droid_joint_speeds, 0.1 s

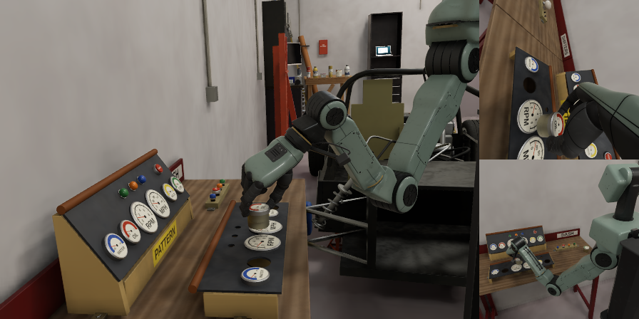R joints -38 33 107 -23 -99 -21, 633 308 133, 28 -38 -88, 80 60 0, 31, tips 20 22 148, 20 90 150, 8 54 76, -13 51 68. Torso joints 571. Base. Camera 629 1192 450, 5 -97 -23, -100 -3 -5

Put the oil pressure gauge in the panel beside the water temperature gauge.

[-0.26, 0.24, -0.51, -0.02, 0.21, 0.19, 0.87, 0.000, 0.000, 0.000, 0.000, 0.000, 0.000, 0.000, 0.000, 0.000, 0.000, 0.000, 0.000, 0.000, 0.000, 0.000, 0.00]
